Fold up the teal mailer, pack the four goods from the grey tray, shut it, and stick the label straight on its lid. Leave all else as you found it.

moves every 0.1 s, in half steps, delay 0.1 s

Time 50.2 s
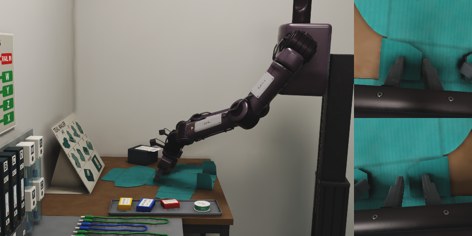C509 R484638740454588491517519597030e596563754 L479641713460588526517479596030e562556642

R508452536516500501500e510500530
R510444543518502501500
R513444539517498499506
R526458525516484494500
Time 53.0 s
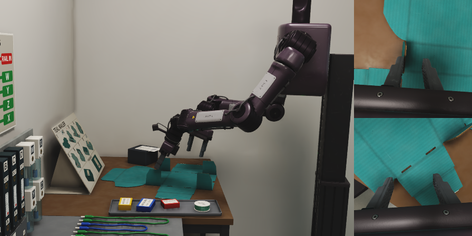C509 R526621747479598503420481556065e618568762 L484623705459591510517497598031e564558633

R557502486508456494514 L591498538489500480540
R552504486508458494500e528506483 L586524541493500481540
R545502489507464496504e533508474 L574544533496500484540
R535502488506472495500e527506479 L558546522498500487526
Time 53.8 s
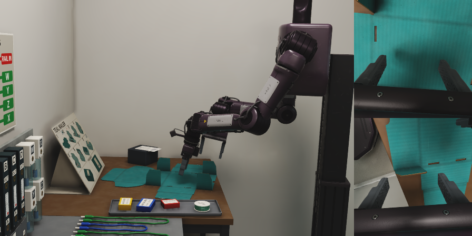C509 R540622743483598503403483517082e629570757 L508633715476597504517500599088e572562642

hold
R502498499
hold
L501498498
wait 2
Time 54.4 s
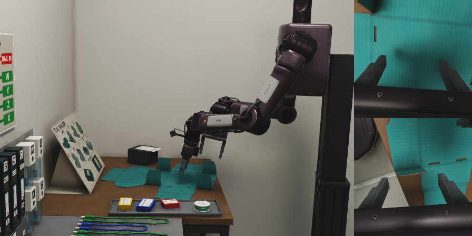C509 R540622743483598503403483517082e629570757 L508633715476597504517500599088e572562642

L501500498
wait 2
R501506502 L502516501499500496500
R500516506 L501534502500500494500
R500524506 L501536504500500494500
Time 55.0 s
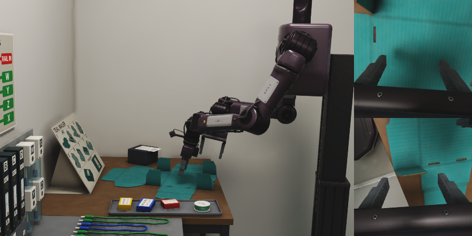C509 R540622743483598503403483517082e629570758 L508635715477597504517500599088e571562643

R501528502 L503530505500500494500
R502526501 L501522502499500496500
R502522499 L502516499499500498500
R501522496 L503512497
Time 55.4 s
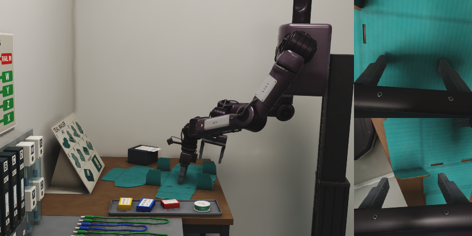C509 R540629744483599503403483517082e628567769 L507643717482598503517500599088e569560648

R501522496 L502512499
R502512499 L501514498
L501518498
L501524498
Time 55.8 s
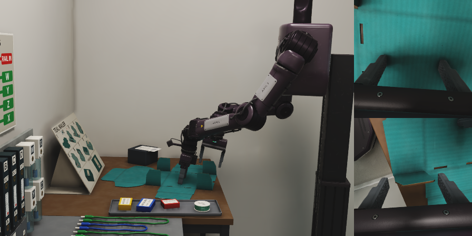C509 R541632744483598503403483517082e627566772 L508644717482598503517500599087e569559649

R494502500 L501528496501500498500
R485502502 L501530496
R478498504501500498500
R476488503499500496500
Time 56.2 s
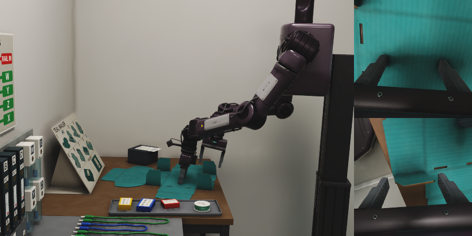C509 R540633744483598503403483517082e626566772 L508644717483598503517500599087e568559650

R475480505499500496500
R469478505499500496500
R460478507500500494500
R452482508500502494500 L503530497
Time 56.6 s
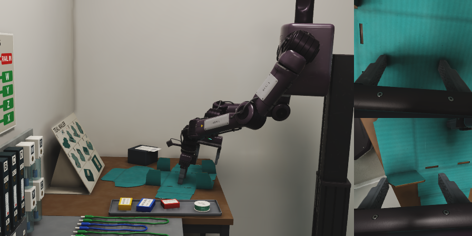C509 R535629745486599502402486517083e620568764 L508644717483598503517500599087e568559650

R447488511499502496500
R445496510499500496500e455492484
R444506512499500496500
R446516513
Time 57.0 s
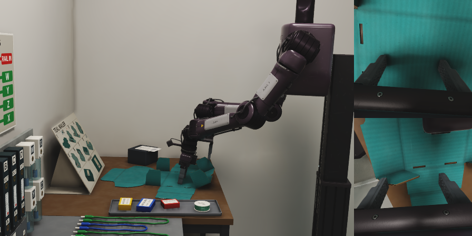C509 R526625746493600501402493517084e608568753 L507644717482598503516500599087e568559651

R451522517
R464530516
R475534515
R486536512
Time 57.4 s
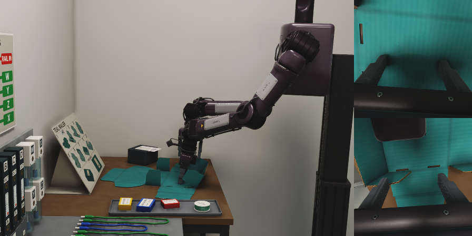C509 R514625747495600501402495517081e596563757 L507644717482598503516500599087e568559651

R495538509 L503526497
L503502497501502502500
L506470495500502506500
L509432497502502509500
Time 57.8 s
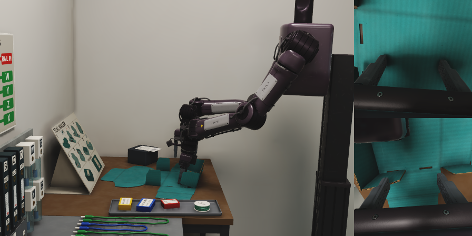C509 R510627748495600500402495517079e595562759 L507643716482598503517500599088e570560647

L522406496503500511500e521516456
L548416492502500513500
L566436489503500511500
L566466489
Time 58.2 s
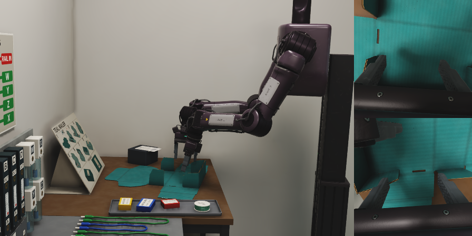C509 R512628749495600501402495517081e597563759 L515626715473596505517500598088e577565636

R506514502 L555494490
L538510493497500497500
L522518496497500495500
L511518499
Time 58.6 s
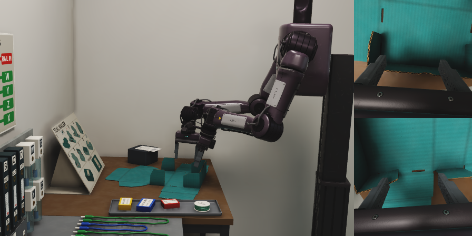C509 R512628749494600501402494517081e597563760 L524624713473596505517500599088e581567633

L504514499
L500512500
L500514500
L502512501
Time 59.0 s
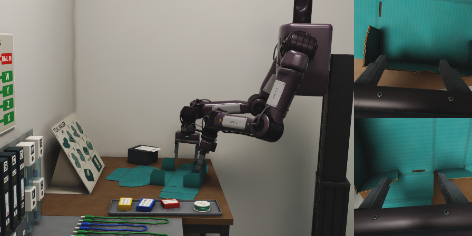C509 R512628749495600501402495517081e596563759 L526627713474596504517500599088e581567633

R506508502 L502510501
R501488502
R491468503501500504500
R456464508502500509500
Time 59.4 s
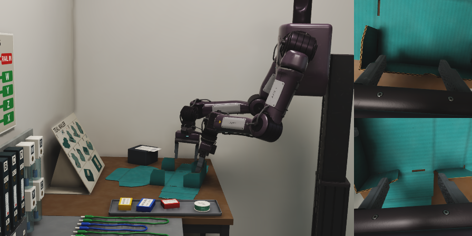C509 R512627749495600501402495517082e596563759 L525630713474596504517500599088e581566633

R426476511503500511500
R414488514503500511500
R416494514501500511500
R431496513501500511500
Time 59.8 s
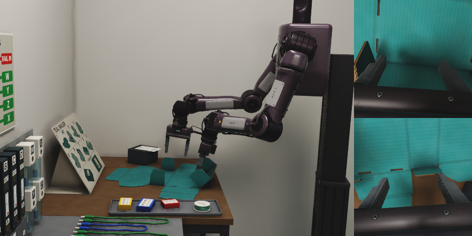C509 R496622752488599502402487517082e584555763 L526630713474596504517500599088e581566633

R453496509502500509500 L502500499
R478496504
hold
hold
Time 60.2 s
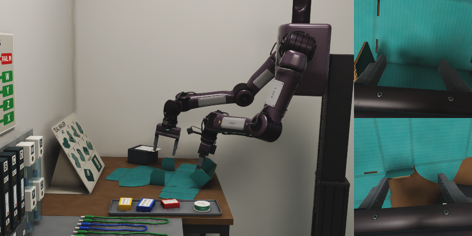C509 R486622754483599503403483517082e580551764 L525630713474596504517500599088e581566633

hold
hold
hold
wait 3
R525484495 L502486499
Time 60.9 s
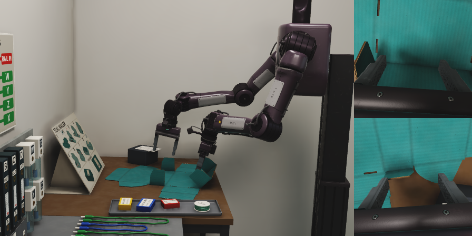C509 R486622754483598503403483517082e580551764 L526630713474596504517500599088e581566633

R551472490 L498476499
R579480486500502500500 L489480503
R601494484 L477492506501502498500
R607500484 L467510507
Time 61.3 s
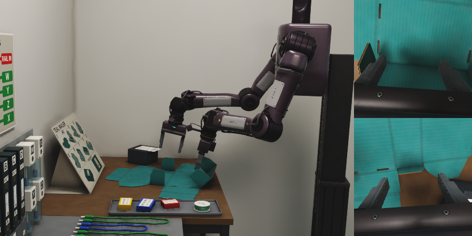C509 R499618751483598503403482518082e594561762 L523626714474597504517500598088e581566635

R607500484 L464524508
R605502484501502498500 L462526507498502499500
R601502484e595528455 L469520507
R586500486e582518462 L478514504
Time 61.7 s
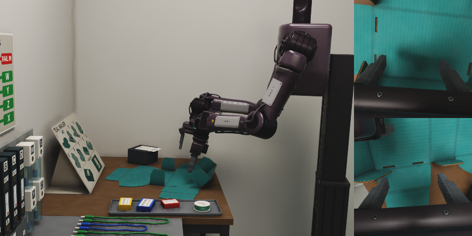C509 R522618748483598503403482519082e615569754 L515631716476597504519501598088e575564640

R566500489e554510479 L485512502
R533500493500500500500 L491506502502502499500
R509500498
L501500498500500500500
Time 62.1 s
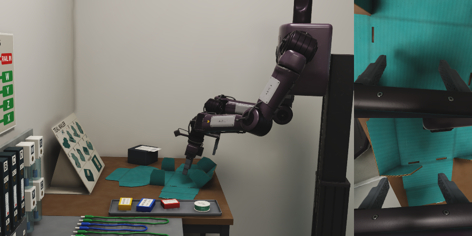C509 R533618746483598503403482519082e623570751 L512633717476597505519500598088e573563642

hold
hold
hold
L505498497
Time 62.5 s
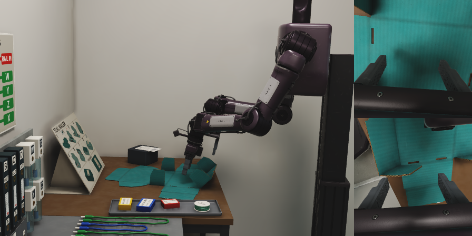C509 R533618747483598503403483519082e623570751 L512633717476597505519500598088e573563641

L505498497
hold
hold
R502500499499500498500 L502518499499500496500
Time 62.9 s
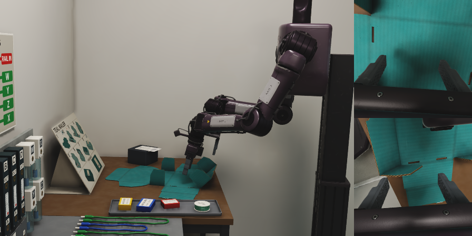C509 R533618747483598503403483519082e623570751 L512633717476597505519500598088e573563641

R502502499499500496500 L502536499498500493500
R503504497500500494500 L502536501500500494500
R502504499498500491500e490502476 L502528501500500494500
R501504498498500493500 L501520498499500496500
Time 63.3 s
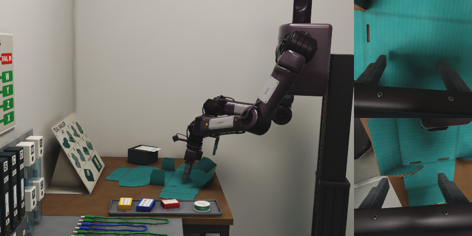C509 R533619747487599503403487519082e621570746 L513640717481598504519500598088e572562645

R502504499500500494500 L501516496
R501512498 L502514499501500498500
R501518498 L502514501
R502514501 L502514501
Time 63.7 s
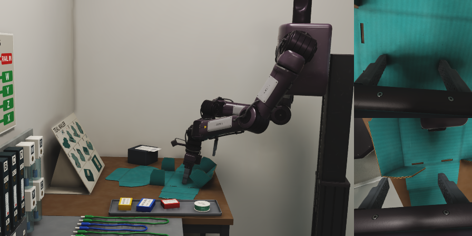C509 R533622746491600502402491519082e620570747 L512644717483598503519500598088e571561647

L502520499
L502524499
R496502501 L502528499
R485512502 L502530499
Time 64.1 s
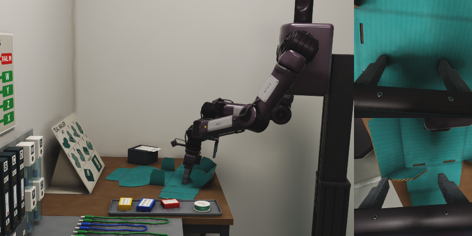C509 R534623746491600502402490519082e620570749 L512644717483598503519500598088e571561648

R474522505499500498500
R467516507
R466508509499500496500
R464512508
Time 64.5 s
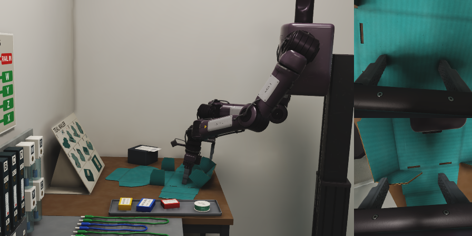C509 R529625747492600502402492519082e615569752 L512644717483598503519500598088e571561648

R460516509 L502530499
R464522510
R472526508
R485528508
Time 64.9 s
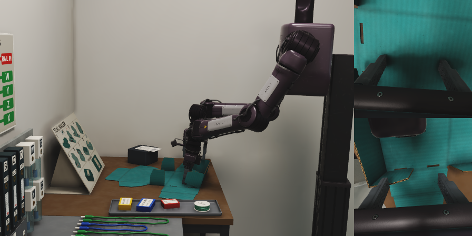C509 R521626748494600502402494519081e606567754 L512644717483598503519500598088e571561648

R494526505 L502526499
R503524503 L502502499501500504500e498502485
R508522502 L502470499502500507500
L509432498503500509500
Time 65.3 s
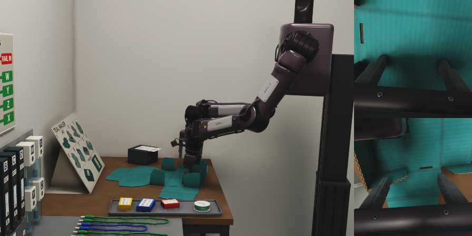C509 R517628749494600501402494519079e603566756 L512644717482598503519500598088e571561647

L522408496503500511500
L547416491500500513500
L564436488500500513500
L566466489
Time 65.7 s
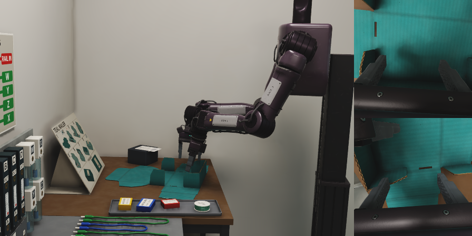C509 R517628749495600501402494519080e603566756 L517627716475597505519500598088e577565638

L557492490500500500500
L540508493499500496500
L524516497497500495500
L511518499
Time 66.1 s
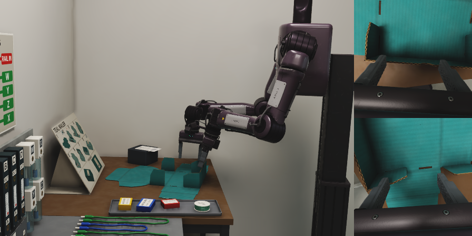C509 R517628749494600501402494519080e603566756 L530624713473596505519500598088e584567631

L504514501501500498500
L500512500
L502512501
L502516501
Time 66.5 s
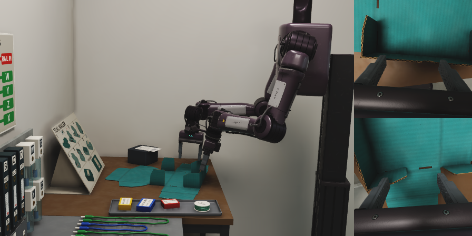C509 R517628749494600501402494519079e603566756 L530627713474597505519500598088e583567631

R512514502 L502520501
R506494502
R495472503
R460468509500500506500
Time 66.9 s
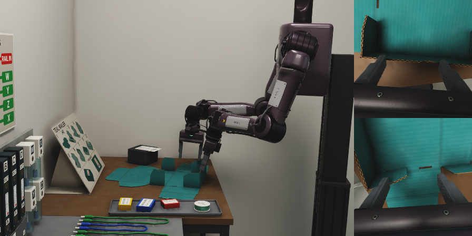C509 R517626749494600502402494519082e603566755 L530627713474596505519500598088e583567631

R423478514501500511500
R411490519503500511500
R413494518503500511500
R431496513501500511500
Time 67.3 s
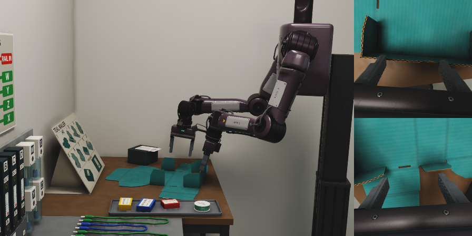C509 R503622752488599503403488519082e593561760 L530627713474596505519500598088e583567631

R451498510
R474498505499500504500
hold
hold
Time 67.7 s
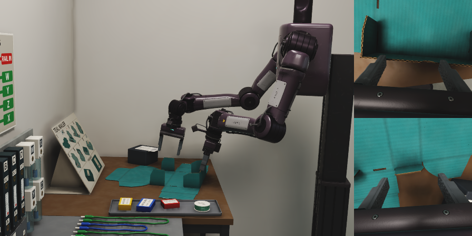C509 R492622754483599503403483519082e585556763 L530627713474596505519500598088e583567631

hold
hold
hold
R499502502
R499504504
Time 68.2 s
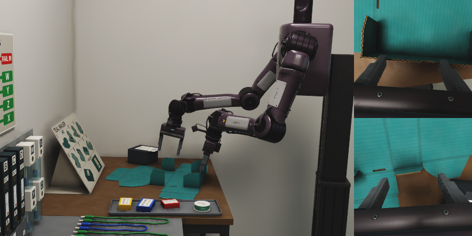C509 R492622754483598503403483519082e585556763 L530627713474596505519500598088e583567631

hold
hold
hold
R500520500
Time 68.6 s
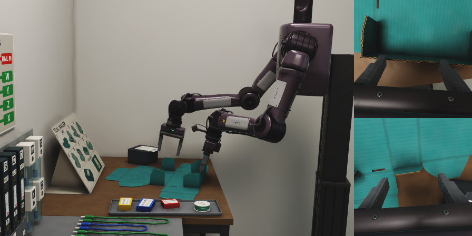C509 R492622754483598503403483519082e585555763 L530627713474596505519500598088e583567631

R500542500
R501552502
R501552502
R501546502
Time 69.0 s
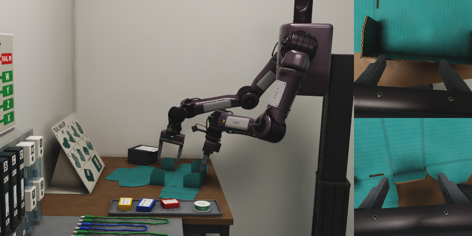C509 R492631754483599503403483519082e584555763 L530627713474596505519500598088e583567631

R502536501
R511520497
R520502496501500498500
R524488497499500496500
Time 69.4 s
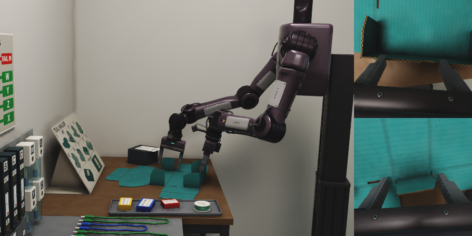C509 R493638754483599503403483519082e584554763 L530627713474596505519500598088e583567631

R524476497498500491500
R530472497499500489500
R540474493498498487500
R548480492498500487500
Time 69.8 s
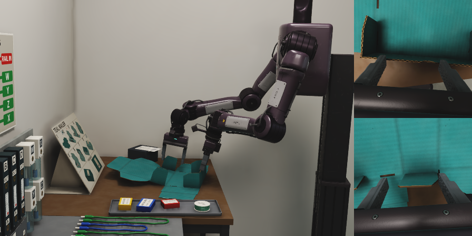C509 R498632753488599502403488519084e587557763 L530627713474596505519500598088e583567631

R555486491498500485497
R555492491496500484500
R552500493496500484496
R552510493
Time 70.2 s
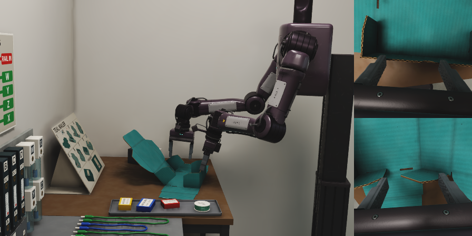C509 R508626751496600500402496520083e593561758 L530627713474596505519500598088e583567631

R550518492
R546524493
R537528496
R523528499499500496500
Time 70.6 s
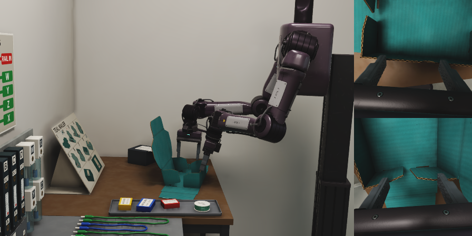C509 R516627749496600501402496519079e599564756 L530627713473596505519500598088e582567631

R515526500500500500500
R508524500500500500500
hold
R509522498
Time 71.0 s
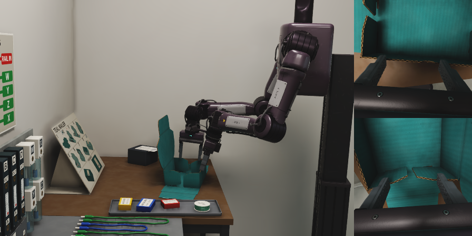C509 R517628749494600502402494519078e602565758 L530627713474596505519500598088e582567631

hold
hold
R511524499497500495495
R513526498498500493500
hold
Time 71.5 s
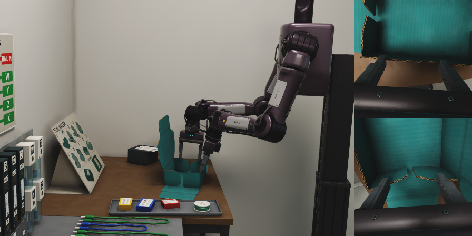C509 R517628749495600501402495519077e601565757 L530627713474596505519500598088e582567631

hold
hold
hold
hold
L501490498501500502500
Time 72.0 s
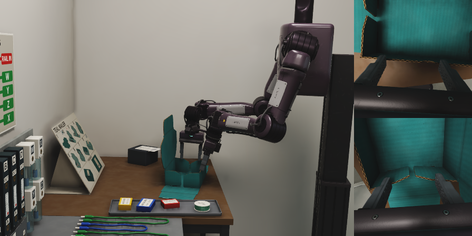C509 R518628749497600501402496519072e601565756 L530627713473596505519500598088e582567631

L495464488502500507479
L475456459502500507500
L459472429501500502460
L449488414
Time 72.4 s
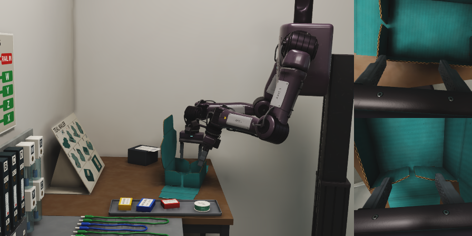C509 R518628749497600501402496519072e601565756 L525620704470595506519500598088e586567625

L447496413500500500460e515500471
L449504414499500498460e512500483
L451512412498500493460e514502496
L455522413497500491471
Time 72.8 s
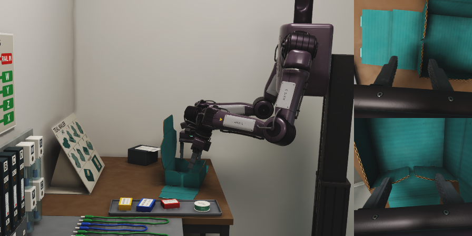C509 R518628749497600501402497519072e601565756 L515620687471596506519500598048e589567621

L458526412497500489463
L457528414498498487500
L456530416496498486482
L459536421496500486500
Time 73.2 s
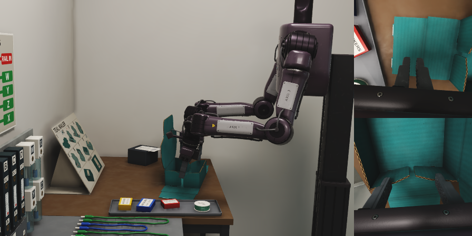C509 R518628749497600501402496519072e601565756 L505626667480598504519499598003e589567622

L464544431496500484500
L477550458495500482500
L492546485495500482500
L500528500
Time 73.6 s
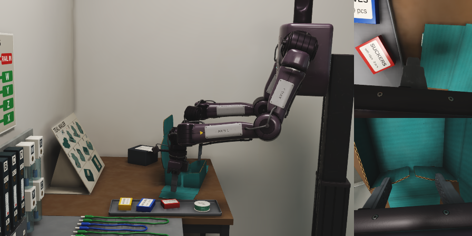C509 R518628749497600501402497519072e601565756 L498637655494600502519500598000e579564623

L501508502499500498500
hold
hold
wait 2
L499500504
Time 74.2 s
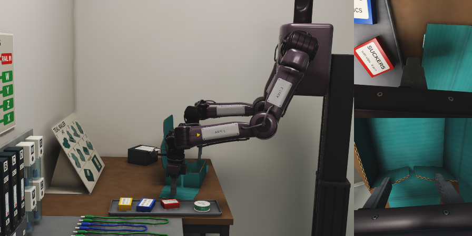C509 R518628749497600501402497519072e601565756 L498639655496600501519500598000e576563625

L496502505
hold
hold
L501508502501500498500
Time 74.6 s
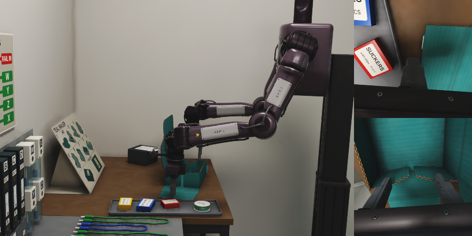C509 R518628749497600501402497519072e601565756 L498639655496600501519500598000e575563625

L501518502499500496500
L501520502499500496500
L499516502499500498500
L501514502
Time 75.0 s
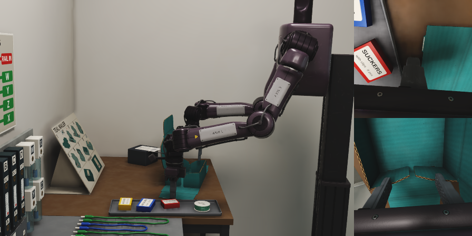C509 R518628749497600501402497519072e601565756 L498643655499600500519500598000e573562625

L501512504
L504508516
L503502524
L503496518
